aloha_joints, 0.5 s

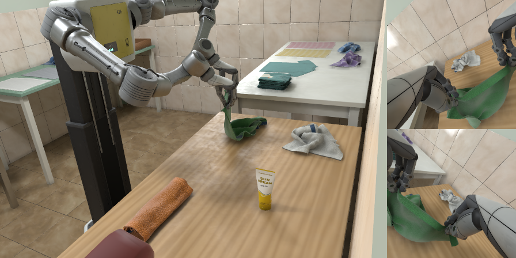R joints 60 19 -84 106 19 -73 85, 550 143 195, 3 9 -100, 91 40 6, 0, tips 17 42 135, 26 57 137, 9 55 135, -11 51 131. L joints 61 79 -110 135 1 -66 125, 494 310 198, 8 -6 -100, -96 -27 -6, 0, tips 17 -40 135, 26 -56 136, 7 -54 136, -11 -51 131. Torso joints 863. Base. Camera 1066 -1055 686, -46 79 -42, 88 46 -9
[1.058, 1.372, -1.924, 2.361, 0.021, -1.148, 2.179, 0.00, 0.017, -0.040, 0.135, 0.026, -0.056, 0.136, 0.007, -0.054, 0.136, -0.011, -0.051, 0.131, 1.053, 0.337, -1.474, 1.846, 0.331, -1.275, 1.482, 0.00, 0.017, 0.042, 0.135, 0.026, 0.057, 0.137, 0.009, 0.055, 0.135, -0.011, 0.051, 0.131, 0.863, 0.000, 0.000, 0.000]

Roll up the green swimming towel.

[1.255, 1.358, -1.889, 2.404, 0.236, -1.157, 2.066, 0.00, 0.023, -0.085, 0.110, 0.019, -0.031, 0.123, 0.006, -0.039, 0.127, -0.011, -0.051, 0.131, 1.125, 0.437, -1.377, 1.942, 0.439, -1.347, 1.466, 0.00, 0.024, 0.088, 0.110, 0.018, 0.029, 0.122, 0.005, 0.042, 0.128, -0.011, 0.051, 0.131, 0.862, 0.000, 0.000, 0.000]
